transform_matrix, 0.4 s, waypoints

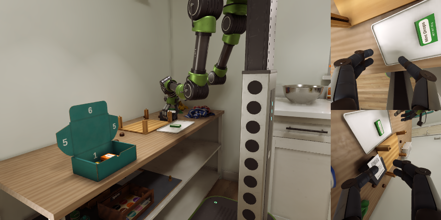R 533 -396 194, 18 82 -54, 14 52 84, 32, tips 0 -25 146, 12 24 147, -12 24 146. L 441 -26 103, 10 16 -98, -32 -93 -19, 55, tips 0 37 145, 12 -36 146, -12 -36 147. Base. Camera -311 1115 407, 56 -81 -18, -82 -56 -3
right matrix: -0.974 0.142 0.177 0.533 0.225 0.523 0.822 -0.396 0.024 0.841 -0.541 0.194; gripper: 0.032; thumb: 0.000 -0.025 0.146; index: 0.012 0.024 0.147; middle: -0.012 0.024 0.146
left matrix: 0.942 -0.322 0.100 0.441 -0.335 -0.928 0.162 -0.026 0.040 -0.185 -0.982 0.103; gripper: 0.055; thumb: 0.000 0.037 0.145; index: 0.012 -0.036 0.146; middle: -0.012 -0.036 0.147
base: 0.000 0.000 0.000

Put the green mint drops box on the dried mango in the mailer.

right matrix: -0.974 0.141 0.177 0.533 0.225 0.522 0.823 -0.397 0.024 0.841 -0.540 0.194; index: 0.012 0.024 0.146; middle: -0.012 0.024 0.147
left matrix: 0.978 0.178 -0.106 0.471 0.176 -0.984 -0.023 -0.140 -0.109 0.004 -0.994 0.096; gripper: 0.056; thumb: 0.000 0.036 0.145
